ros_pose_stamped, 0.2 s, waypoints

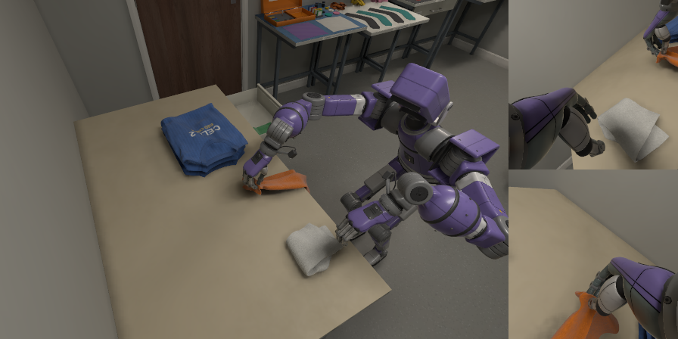R 736 -124 883, -8 0 -100, 100 1 -8, 3, tips 12 41 123, 22 57 125, 5 61 126, -12 54 122. L 618 216 947, 14 -2 -99, -98 17 -14, 43, tips 15 -18 124, 21 -76 126, 4 -76 126, -13 -76 122. Base. Camera 1089 473 1697, -34 -60 -73, -88 48 2
right_pose: {position: {x: 0.7362, y: -0.1238, z: 0.8832}, orientation: {x: -0.703, y: -0.710, z: 0.028, w: 0.030}}
right_gripper: {position: 0.0028}
right_thumb: {thumb_x: 0.0119, thumb_y: 0.0412, thumb_z: 0.1226}
right_index: {index_x: 0.0219, index_y: 0.0573, index_z: 0.1248}
right_middle: {middle_x: 0.0048, middle_y: 0.0607, middle_z: 0.1257}
right_ring: {ring_x: -0.0123, ring_y: 0.0538, ring_z: 0.1217}
left_pose: {position: {x: 0.6175, y: 0.2164, z: 0.9475}, orientation: {x: -0.643, y: 0.762, z: -0.055, w: 0.046}}
left_gripper: {position: 0.0432}
left_thumb: {thumb_x: 0.0146, thumb_y: -0.0179, thumb_z: 0.1245}
left_index: {index_x: 0.0212, index_y: -0.0763, index_z: 0.1256}
left_middle: {middle_x: 0.0036, middle_y: -0.0758, middle_z: 0.1256}
left_ring: {ring_x: -0.0130, ring_y: -0.0760, ring_z: 0.1217}
base: {forward: 0.0000, left: 0.0000, turn_left: 0.000}

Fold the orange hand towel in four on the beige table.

right_pose: {position: {x: 0.7485, y: -0.1233, z: 0.8632}, orientation: {x: -0.707, y: -0.707, z: 0.014, w: 0.016}}
right_gripper: {position: 0.0004}
right_thumb: {thumb_x: 0.0168, thumb_y: 0.0569, thumb_z: 0.1166}
right_index: {index_x: 0.0207, index_y: 0.0464, index_z: 0.1205}
right_middle: {middle_x: 0.0048, middle_y: 0.0530, middle_z: 0.1222}
right_ring: {ring_x: -0.0123, ring_y: 0.0536, ring_z: 0.1217}
left_pose: {position: {x: 0.6174, y: 0.2163, z: 0.9477}, orientation: {x: -0.648, y: 0.758, z: -0.056, w: 0.047}}
left_gripper: {position: 0.0429}
left_thumb: {thumb_x: 0.0148, thumb_y: -0.0178, thumb_z: 0.1245}
left_index: {index_x: 0.0211, index_y: -0.0755, index_z: 0.1255}
left_ring: {ring_x: -0.0129, ring_y: -0.0752, ring_z: 0.1217}
base: {forward: -0.0001, left: 0.0001, turn_left: 0.000}
